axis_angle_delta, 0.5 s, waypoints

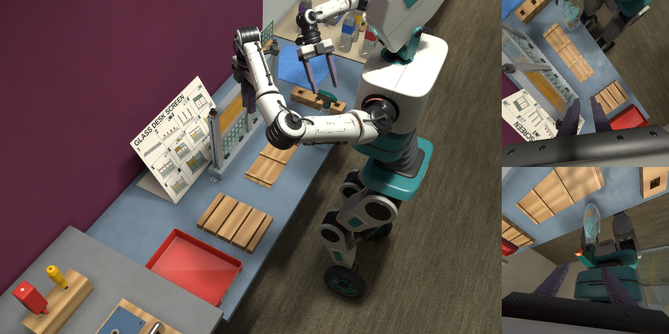R 294 -35 1019, -55 40 -73, -58 -81 -1, 79. L 440 290 1120, 0 0 -100, -87 50 0, 26. Base. Camera -97 1227 2108, 32 -56 -77, -87 -49 -1

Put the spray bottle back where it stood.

right position: 0.0 0.4 0.0; rotation: -0.03 -0.01 1.00 20.6; gripper: 5.0
left position: 0.0 0.0 0.0; rotation: 0.66 -0.44 -0.61 0.1
base: 0.1 0.0 0.0
